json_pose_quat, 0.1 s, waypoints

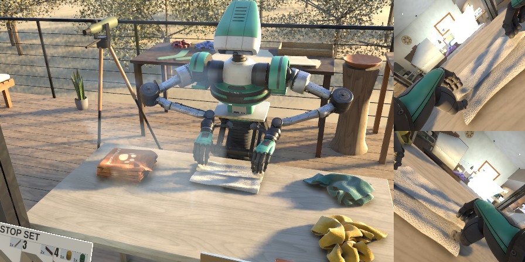R 460 -58 841, 36 3 -93, 93 9 36, 34, tips 15 22 124, 21 72 125, 4 72 125, -12 72 121, -28 74 109. L 459 177 839, 34 -9 -94, -91 22 -35, 35, tips 15 -22 124, 21 -72 125, 4 -72 125, -12 -72 122, -28 -74 110. Base. Camera 1860 401 1733, -84 -30 -45, -32 95 -4
{"right": {"position": [0.460, -0.058, 0.841], "rotation": [0.126, 0.661, 0.727, 0.135], "gripper": 0.034, "thumb": [0.015, 0.022, 0.124], "index": [0.021, 0.072, 0.125], "middle": [0.004, 0.072, 0.125], "ring": [-0.012, 0.072, 0.121], "little": [-0.028, 0.074, 0.109]}, "left": {"position": [0.459, 0.177, 0.839], "rotation": [0.109, -0.610, 0.772, -0.142], "gripper": 0.035, "thumb": [0.015, -0.022, 0.124], "index": [0.021, -0.072, 0.125], "middle": [0.004, -0.072, 0.125], "ring": [-0.012, -0.072, 0.122], "little": [-0.028, -0.074, 0.110]}, "base": [0.000, 0.000, 0.000]}

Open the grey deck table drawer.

{"right": {"position": [0.440, -0.061, 0.849], "rotation": [0.083, 0.637, 0.760, 0.097], "gripper": 0.035, "little": [-0.028, 0.073, 0.109]}, "left": {"position": [0.441, 0.180, 0.848], "rotation": [0.072, -0.586, 0.801, -0.099], "thumb": [0.015, -0.021, 0.125], "index": [0.020, -0.072, 0.125]}, "base": [0.001, 0.000, 0.000]}
